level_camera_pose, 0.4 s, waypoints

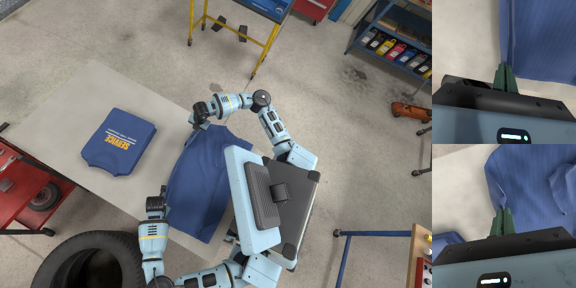R 68 1113 547, 0 100 0, 88 0 -47, 3. L -109 1157 110, -1 100 1, 89 1 -46, 2. Base. Camera 2043, 14 91 38, 99 -15 0
R517778387500600500588500453003 L473789278499600501589501454002 B500500500

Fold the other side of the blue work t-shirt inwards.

R535777379501600499588499453001 L479789275500600501589501454001
